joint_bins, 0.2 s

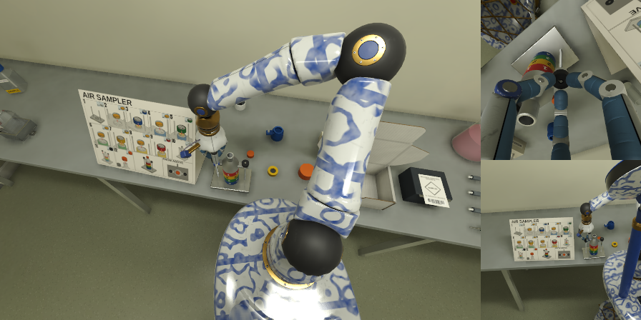R joints -151 -45 -103 123 -53 58 69, 380 191 167, 0 1 -100, 99 14 0, 16, tips 0 -16 147, 14 8 146, -14 8 146. Torso joints 574. Base. Head -6 60. Camera 6 144 782, 50 -5 -87, -10 -99 0

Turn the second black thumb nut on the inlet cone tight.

131 111 140 127 114 143 48 29 128 128 128 128 128 128 128 128 128 128 128 128 128 128 128
